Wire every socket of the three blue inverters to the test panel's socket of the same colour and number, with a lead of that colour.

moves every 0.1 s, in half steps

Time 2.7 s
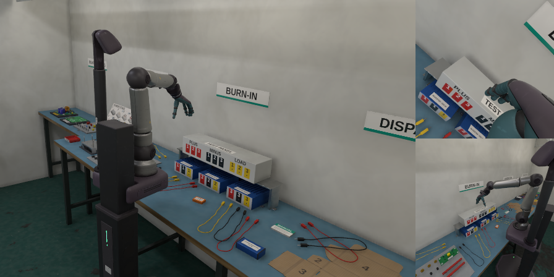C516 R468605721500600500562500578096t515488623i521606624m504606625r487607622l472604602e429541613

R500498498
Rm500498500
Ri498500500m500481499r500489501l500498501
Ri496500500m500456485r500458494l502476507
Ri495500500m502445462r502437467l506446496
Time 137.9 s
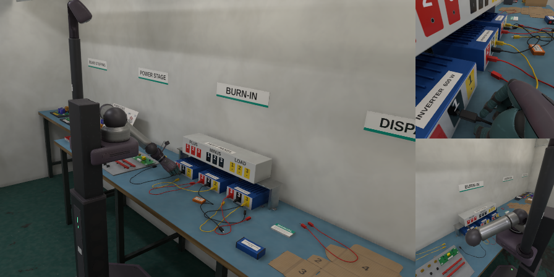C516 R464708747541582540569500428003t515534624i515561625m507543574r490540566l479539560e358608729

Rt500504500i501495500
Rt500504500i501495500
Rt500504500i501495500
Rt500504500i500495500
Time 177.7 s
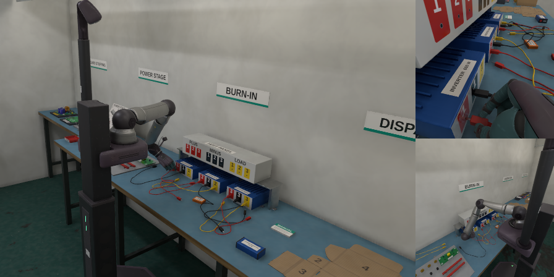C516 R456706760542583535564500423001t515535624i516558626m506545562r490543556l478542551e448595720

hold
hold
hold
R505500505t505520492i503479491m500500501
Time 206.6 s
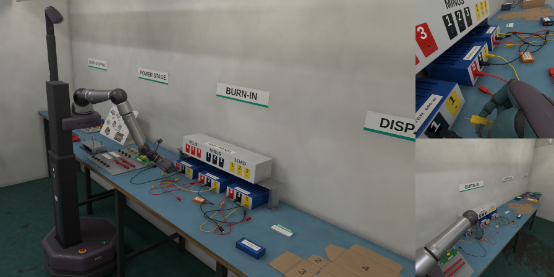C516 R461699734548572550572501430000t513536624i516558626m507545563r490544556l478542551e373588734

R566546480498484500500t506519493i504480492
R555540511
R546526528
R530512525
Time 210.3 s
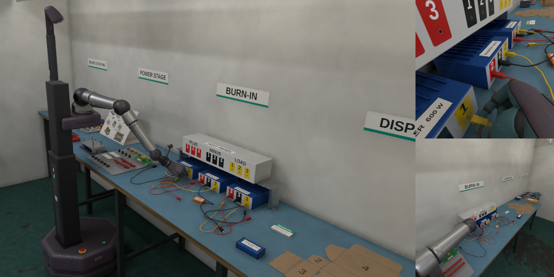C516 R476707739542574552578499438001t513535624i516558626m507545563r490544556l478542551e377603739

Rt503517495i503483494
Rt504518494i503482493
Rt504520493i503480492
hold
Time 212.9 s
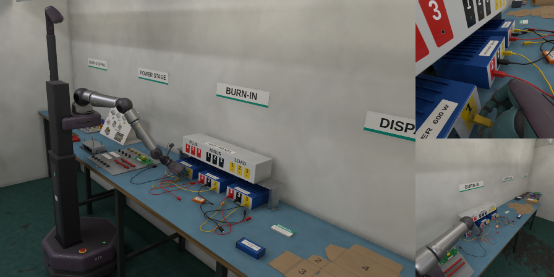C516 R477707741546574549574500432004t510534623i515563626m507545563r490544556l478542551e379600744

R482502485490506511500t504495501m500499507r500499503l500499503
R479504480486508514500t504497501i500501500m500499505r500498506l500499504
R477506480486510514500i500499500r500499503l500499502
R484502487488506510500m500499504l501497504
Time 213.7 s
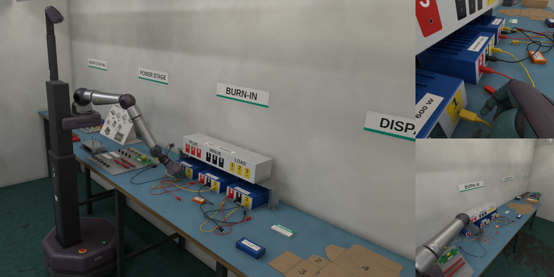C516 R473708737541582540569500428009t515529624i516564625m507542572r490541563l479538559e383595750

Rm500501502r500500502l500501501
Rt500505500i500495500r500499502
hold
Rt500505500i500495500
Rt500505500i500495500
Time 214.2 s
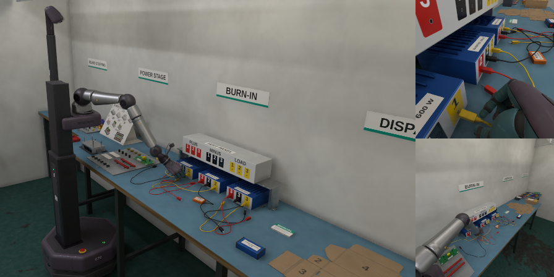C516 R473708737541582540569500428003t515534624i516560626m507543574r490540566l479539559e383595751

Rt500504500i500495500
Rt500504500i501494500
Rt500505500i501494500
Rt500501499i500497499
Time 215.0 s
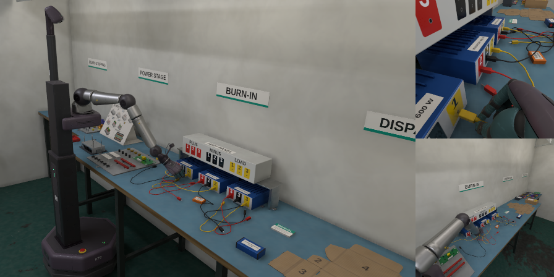C516 R473708736541582540569500428000t515539624i516553626m507543572r490540563l479539557e383595751

Rt502519493i503480492m500500497r500500497l501501498
Rt501512496i502487495m500500497l501501498
R499498504m500500497r500500497l500500498
R505496509t501514495i501485494m500500497r500500497l500500498
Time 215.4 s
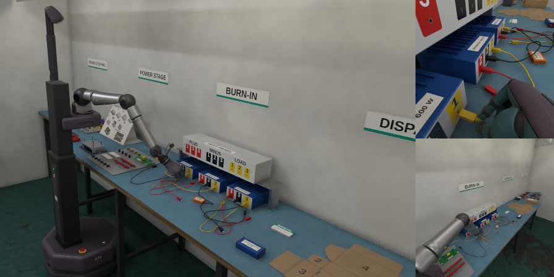C516 R473708737541582540569500428000t514539624i516554626m507544568r491540560l479540554e383595751

R506496513t502511496i502487495m500500497l500500498
R510494516t503514495i503484494m500500497r500501498l500501498
R513494520t503516494i503482493m500500497l500501498
R517494523t503518493i503480492m500501498r499501499
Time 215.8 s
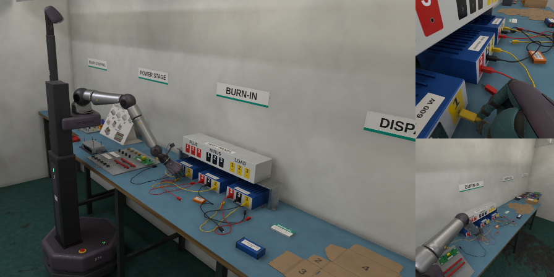C516 R473708737541582539569500428000t515540624i521554627m507544564r491541558l479541552e383595752

R520494528t503520492i502477490r499501499l500501499
R521492534t502522491i499476489m500501499
R517494533t503523490i500475488r500501499
Rt506522491r500501499
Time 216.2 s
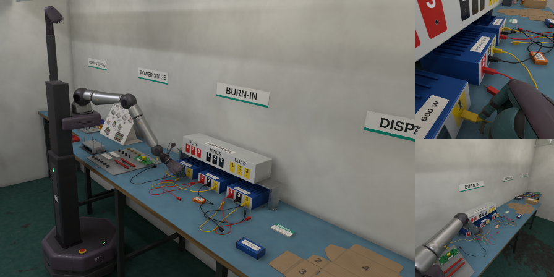C516 R474708738541583539569500427000t510542623i516555626m507545563r490542557l478542551e384595754

hold
hold
R507496519t507517493i504477490m500500501r500501500
R502496514t506504498i502490496m500499505r500499502l501498502
R495496507t505489501i500506499m500498508r500499505l500499504
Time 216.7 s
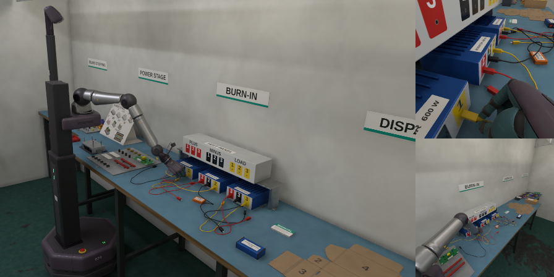C516 R474708738541582539569500427000t510542623i516556627m507544564r490542557l478541551e384595754

R491496503t505483502i499512499m500499506r500498509l500498505
R491496503t503482501i499512498l500499504
R494494499t501491500i500509498m500500502l500500502
R485480490i500506499m499500502r500500502l500500502
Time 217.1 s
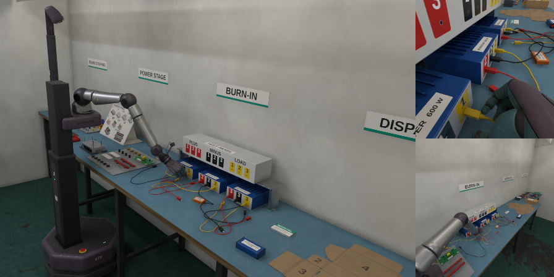C516 R473707739541582540570500428016t515525624i515569625m507543570r490540565l478539557e383595753

R475462478t500501500i500500501
R458448461i500498501m500500502l500500502
R444446446m500500502
R441448442i500498500l501500501
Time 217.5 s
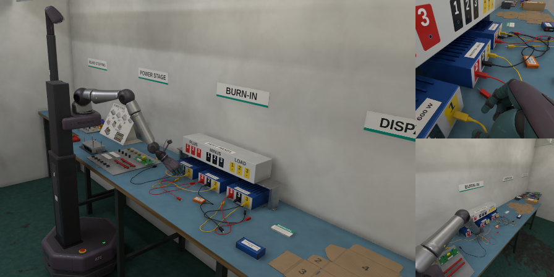C516 R468701734542582539569500428015t515526624i515569625m506543573r490540566l478540559e381586748

R446450445
R459456455
R469462465
R481476479
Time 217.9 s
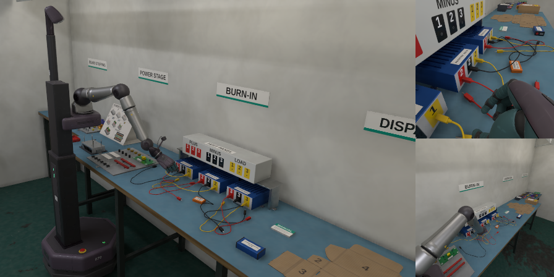C516 R461694725542582540569500428015t515526624i515569625m506543574r490540566l479540559e375578741

hold
hold
hold
B499500500
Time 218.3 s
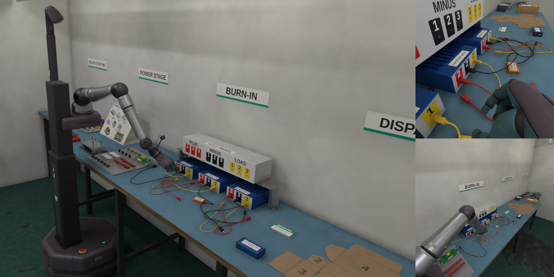C516 R460692724541582540569500428015t515526624i515569625m506543574r490540566l479540559e374577739

B492500500
B480499500
B465498500
B453497499
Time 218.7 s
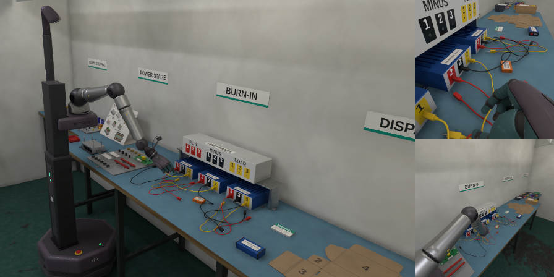C516 R453692717541582540569500428015t515526624i515569625m506543574r490540566l479540559e369577734

B443497499
B438497499
B436497500
B439497499
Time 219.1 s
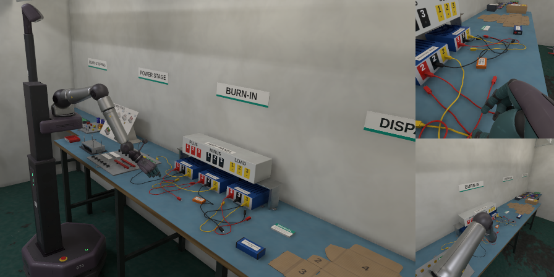C516 R435692698542582540569500428015t515526624i515569625m506543574r490540566l479540559e351577716

B445497499
B455497499
B467498500
B481499500
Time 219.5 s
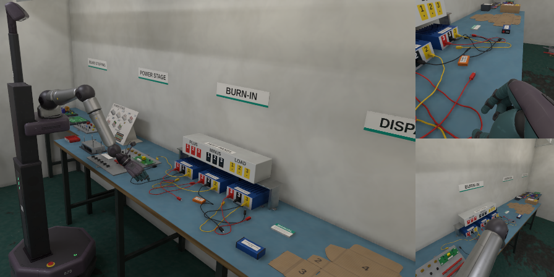C516 R422692685542582540569500428015t515526624i515569625m506543574r490540566l479540559e338577701

B494498500
B501494500
R502500502 B502488500
B501481500
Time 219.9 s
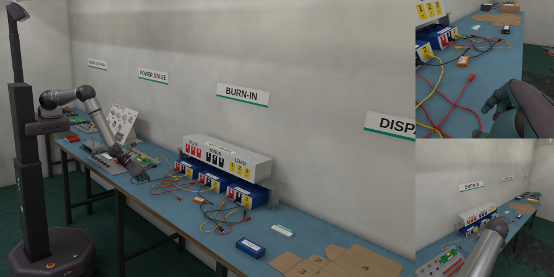C516 R425692683542582539569500428015t515526624i515569625m506543574r490540566l479540559e338577699

B500474500
B500467500
B500461500
B500456500
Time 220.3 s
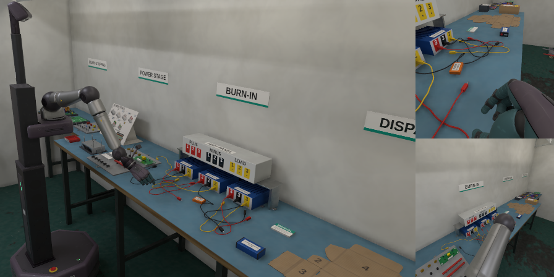C516 R434692672542582539569500428015t515526624i515569625m506543574r490540566l479540559e347577690

B501451500
B501446499
B501441499
B501438499
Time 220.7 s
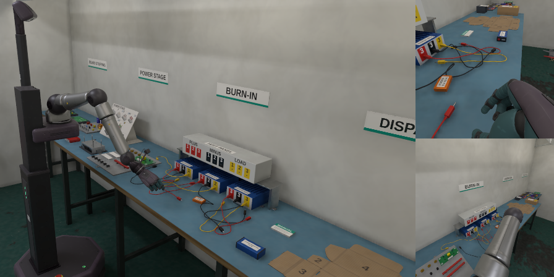C516 R450692655542582539569500428015t515526624i515569625m506543574r490540566l479540559e362577673

B502435500
B502432500
B501430500
B501430499
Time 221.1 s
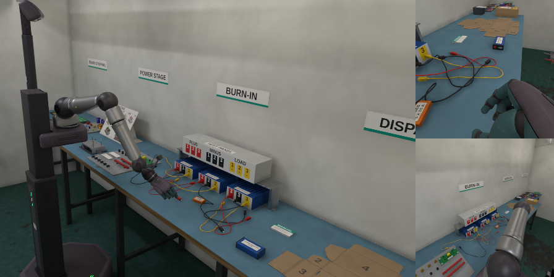C516 R470692635542582539569500428015t515526624i515569625m506543574r490540566l479540559e382577653

B501430499
B501430500
B501430500
B502432500
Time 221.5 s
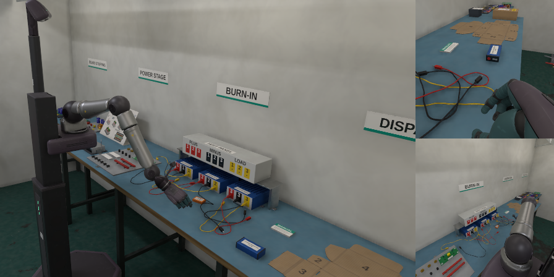C516 R490692613542582539569500428015t515526624i515569625m506543574r490540566l479540559e402577632

B502435499
B501438499
B501441499
B501446500
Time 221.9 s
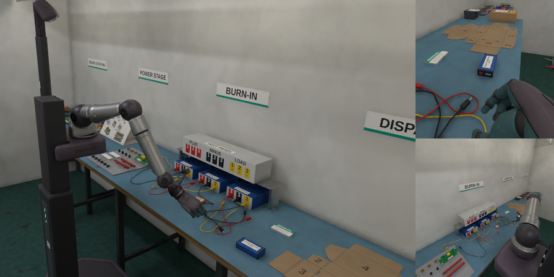C516 R507692595542582539569500427015t515526624i515569625m506543574r490540566l479540559e420577613

B501451500
B501456500
B501461500
B501468500
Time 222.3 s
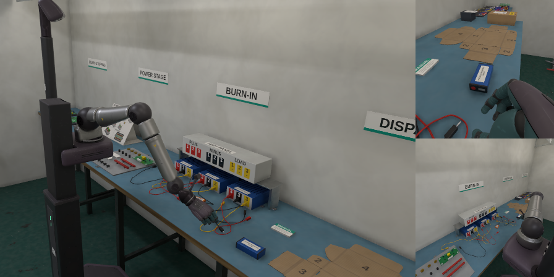C516 R520692582542582539569500427015t515526624i515569625m506543574r490540566l479540559e433577599

B500474500
B500481500
B500488500
B501495500
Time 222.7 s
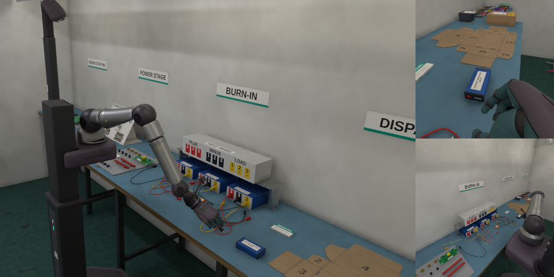C516 R524692577542582539569500427015t515526624i515569625m506543574r490540566l479540559e439577593

B508499500
B521501500
B536501499
B549501500
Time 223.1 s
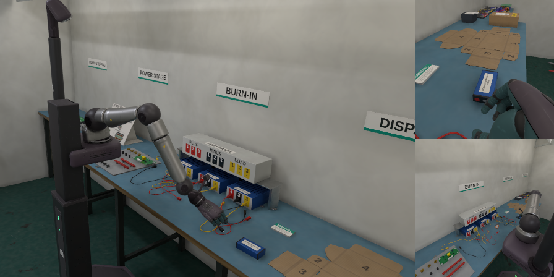C516 R531692583542582539569500427015t515526624i515569625m506543574r490540566l479540559e444577598

B557500500
B558500500
B553501500
B543501500
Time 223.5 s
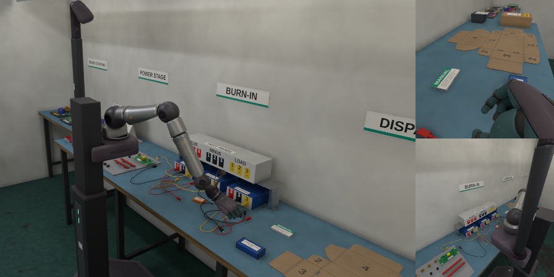C516 R549692600542582539569500427015t515526624i515569625m506543574r490540566l479540559e461577614

B529501500
B513500500
hold
hold
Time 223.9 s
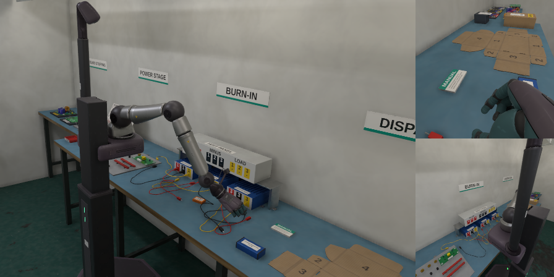C516 R552692603542582539569500427015t515526624i515569625m506543574r490540566l479540559e467577619

hold
hold
hold
hold
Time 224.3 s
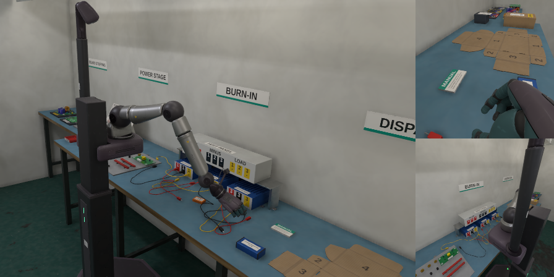C516 R552692603542582539569500427015t515526624i515569625m506543574r490540566l479540559e467577619

hold
hold
R489496520500496500500
R479494543500490500500
R466494573500482500500
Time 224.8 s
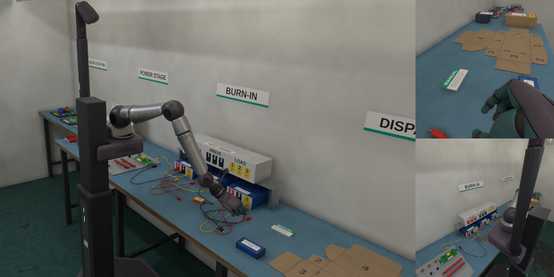C516 R551692605541582540570500429015t515526624i515569625m506543574r490540566l479540559e467576620

R457494592500478500500
R448498609500474500500
R445500617500472500500
R444504623500470500500
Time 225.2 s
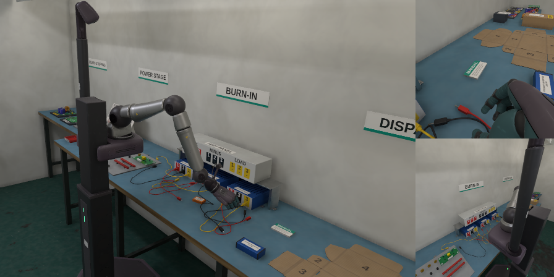C516 R543692622535582545579500439015t515526624i515569625m506543574r490540566l479540559e468571625

R444504623500470500500
R446510621502472500500
R453518616502474500500
R463530601502480500500
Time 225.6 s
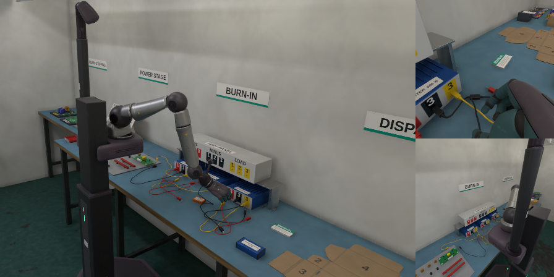C516 R534693642527582550588500452015t515526624i515569625m506543574r490540566l479540559e470569631

R476540585500484500500
R488544563500490500500
R497540544500494500500
R500528524
